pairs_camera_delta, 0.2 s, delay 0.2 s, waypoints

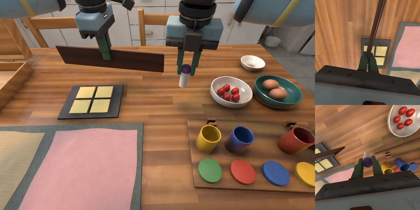R 77 -95 392, 0 64 77, 99 12 -11, 24. L -152 -154 445, 1 64 77, -15 76 -63, 5. Base. Head 0 50. Camera 402, 0 -64 -77

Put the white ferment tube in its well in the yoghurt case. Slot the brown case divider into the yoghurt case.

R: position x=+0 y=+0 z=+0 rotation rx=+0.0 ry=-0.2 rz=-0.3 grip=-24 | L: position x=+0 y=+0 z=+0 grip=-5 | base forward=+2 left=+31 turn_left=+0.8
